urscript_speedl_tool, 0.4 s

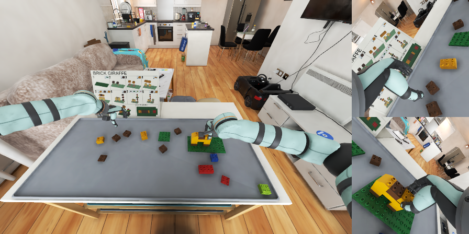R 160 463 367, -1 100 2, 6 -2 100, 25, tips 13 21 104, 19 58 105, 3 59 105. L -283 430 434, 0 100 0, -36 0 -93, 55, tips 12 -5 104, 18 -73 106, 3 -74 105. Base. Head 0 31. Camera 554, 0 68 73, 100 0 0

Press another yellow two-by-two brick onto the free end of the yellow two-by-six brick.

speedl(in_tool([-0.001, -0.001, 0.025, 0.00, 0.00, 0.00]), a=5) # right
rq_move(222) # right
set_thumb([0.000, 0.000, 0.000]) # right
set_index([0.000, 0.000, 0.000]) # right
set_middle([-0.001, -0.004, 0.000]) # right
speedl(in_tool([0.000, 0.000, 0.000, 0.00, 0.00, 0.00]), a=5) # left
rq_move(80) # left
set_thumb([0.000, 0.000, 0.000]) # left
set_index([0.000, 0.000, 0.000]) # left
set_middle([0.000, 0.000, 0.000]) # left
set_base([0.000, 0.000, 0.000])
set_head([0.00, 0.00])
